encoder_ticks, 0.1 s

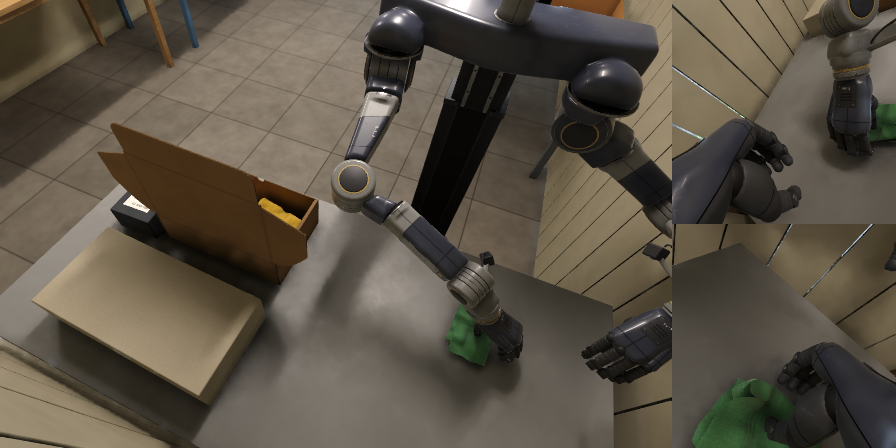R joints -10 69 -92 57 91 -44 -29, 433 218 798, 0 0 -100, 0 100 0, 41, tips 15 19 124, 21 74 125, 4 75 125, -12 75 121, -28 77 109. L joints 82 64 -66 94 89 -80 -36, 461 360 963, 7 -6 -100, -76 65 -9, 24, tips 15 -27 124, 21 -66 126, 4 -67 125, -13 -67 121, -27 -69 110. Torso joints 549. Base. Camera 858 -24 1642, -55 -21 -81, -40 92 4
1931,2839,1005,2697,3085,1550,1713,41,15,19,124,21,74,125,4,75,125,-12,75,121,-28,77,109,2983,2779,1302,3123,3064,1138,1637,24,15,-27,124,21,-66,126,4,-67,125,-13,-67,121,-27,-69,110,549,0,0,2048

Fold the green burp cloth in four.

1929,2836,1007,2692,3085,1551,1709,41,15,19,124,21,75,125,4,75,125,-12,75,121,-28,77,109,2983,2779,1302,3122,3064,1138,1637,24,15,-27,124,21,-67,126,4,-67,126,-13,-67,121,-27,-69,110,549,0,0,2048
